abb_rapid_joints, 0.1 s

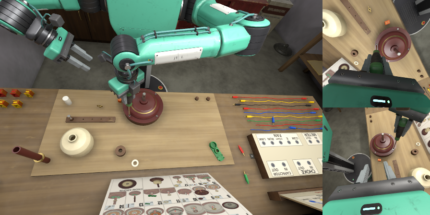R joints 79 76 -63 130 -57 69 -38, 413 -216 260, 0 67 -74, 100 1 1, 44. L joints 108 10 -98 93 107 -84 123, 535 -60 212, 0 0 -100, -68 73 -1, 29. Torso joints 575. Base. Camera 848 -26 694, -49 16 -86, 6 99 15
T_ROB_R: MoveAbsJ [79.1,76.0,-63.1,129.9,-56.9,69.5,-37.7], vmax, fine, tool0;
T_ROB_R: g_MoveTo 44.3;
T_ROB_L: MoveAbsJ [107.6,10.4,-98.2,92.9,106.7,-84.1,123.3], vmax, fine, tool0;
T_ROB_L: g_MoveTo 28.8;
Set_torso [575.4];
Set_base [0.0,0.0,0.0];

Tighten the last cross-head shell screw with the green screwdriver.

T_ROB_R: MoveAbsJ [79.2,75.9,-63.1,129.9,-56.9,69.5,-37.6], vmax, fine, tool0;
T_ROB_L: MoveAbsJ [107.6,10.8,-98.8,93.8,106.3,-83.0,126.1], vmax, fine, tool0;
T_ROB_L: g_MoveTo 0.1;
